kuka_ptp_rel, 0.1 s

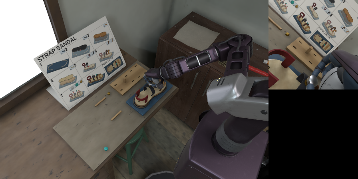R joints 60 85 -87 131 33 -56 74, 397 -305 111, 0 0 -100, 99 -15 0, 7, tips 14 24 91, 15 51 92, 5 37 53, -9 35 47, -18 35 42. Torso joints 734. Base. Camera 137 290 960, 30 -50 -81, -84 -54 3

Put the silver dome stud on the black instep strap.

PTP_REL {A1 0.05, A2 0.03, A3 0.03, A4 -0.18, A5 0.16, A6 0.14, A7 -0.19}
GRIP(0.0)
